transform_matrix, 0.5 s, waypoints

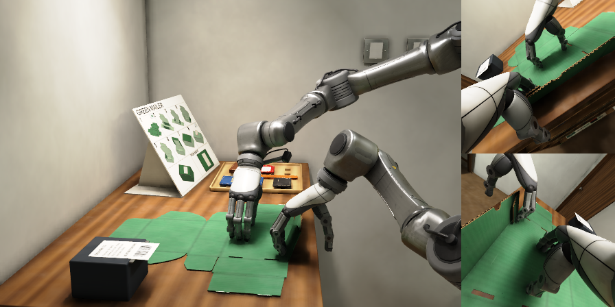R 641 -35 18, 1 1 -100, 17 99 1, 80, tips 11 3 134, 25 100 135, 6 99 135, -11 100 131. L 507 77 26, -10 1 -99, -99 3 10, 81, tips 11 -3 134, 25 -101 135, 7 -100 135, -11 -100 131. Base. Camera 538 1118 463, 12 -97 -22, -99 -13 -1
right matrix: -0.986 0.166 0.015 0.641 0.166 0.986 0.009 -0.035 -0.013 0.011 -1.000 0.018; gripper: 0.080; thumb: 0.011 0.003 0.134; index: 0.025 0.100 0.135; middle: 0.006 0.099 0.135; ring: -0.011 0.100 0.131
left matrix: -0.033 -0.994 -0.100 0.507 -0.999 0.032 0.006 0.077 -0.003 0.100 -0.995 0.026; gripper: 0.081; thumb: 0.011 -0.003 0.134; index: 0.025 -0.101 0.135; middle: 0.007 -0.100 0.135; ring: -0.011 -0.100 0.131
base: 0.000 0.000 0.000

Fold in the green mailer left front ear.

right matrix: -0.985 0.170 0.007 0.639 0.170 0.985 0.001 -0.037 -0.006 0.002 -1.000 0.008; gripper: 0.065; thumb: 0.012 0.010 0.134; index: 0.025 0.099 0.135; middle: 0.006 0.092 0.135; ring: -0.011 0.099 0.131
left matrix: -0.035 -0.994 -0.104 0.505 -0.999 0.035 0.006 0.077 -0.003 0.104 -0.995 0.026; gripper: 0.080; index: 0.026 -0.097 0.136; ring: -0.011 -0.099 0.131
base: 0.000 0.000 0.001
